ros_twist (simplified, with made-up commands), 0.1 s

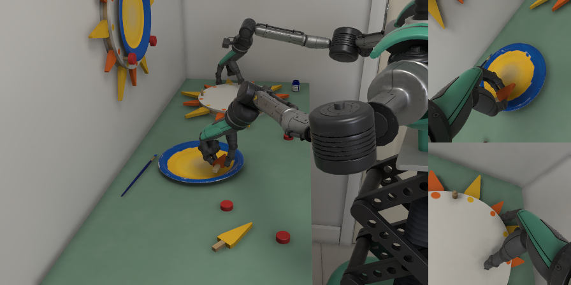R 701 -274 34, -20 4 -98, 95 -23 -20, 96, tips 16 -12 123, 24 106 124, 6 106 125, -10 40 66, -22 39 60. L 472 264 45, -1 0 -100, -100 6 1, 25, tips 15 -27 124, 24 -67 125, 6 -67 125, -11 -42 56, -22 -42 51. Base. Camera 18 1131 603, 42 -78 -46, -89 -46 -3

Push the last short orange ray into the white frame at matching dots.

right_twist: {linear: {x: 0.000, y: 0.000, z: 0.000}, angular: {x: 0.00, y: 0.00, z: 0.00}}
right_gripper: {position: 0.096}
right_thumb: {thumb_x: 0.000, thumb_y: 0.000, thumb_z: 0.000}
right_index: {index_x: 0.000, index_y: 0.000, index_z: 0.000}
right_middle: {middle_x: 0.000, middle_y: 0.000, middle_z: 0.000}
right_ring: {ring_x: 0.000, ring_y: 0.000, ring_z: 0.000}
right_little: {little_x: 0.000, little_y: 0.000, little_z: 0.000}
left_twist: {linear: {x: -0.005, y: -0.125, z: -0.005}, angular: {x: 0.00, y: 0.02, z: -0.66}}
left_gripper: {position: 0.010}
left_thumb: {thumb_x: 0.000, thumb_y: 0.000, thumb_z: 0.000}
left_index: {index_x: 0.000, index_y: 0.000, index_z: 0.000}
left_middle: {middle_x: 0.000, middle_y: 0.000, middle_z: 0.000}
left_ring: {ring_x: 0.000, ring_y: 0.000, ring_z: 0.000}
left_little: {little_x: 0.000, little_y: 0.000, little_z: 0.000}
cmd_vel: {linear: {x: 0.000, y: 0.000}, angular: {z: 0.00}}
